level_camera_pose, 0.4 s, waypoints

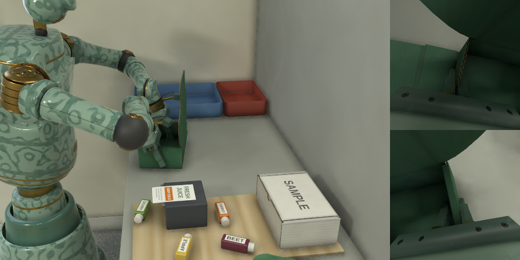R -118 688 1240, 38 93 -2, -6 0 -100, 21. L -99 694 1456, 40 91 -3, -7 0 -100, 3. Base. Camera 714, 0 42 91, 100 1 0
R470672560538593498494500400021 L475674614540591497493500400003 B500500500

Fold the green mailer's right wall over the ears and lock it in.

R471672559538593497494499400000 L476674615541591498494500400000
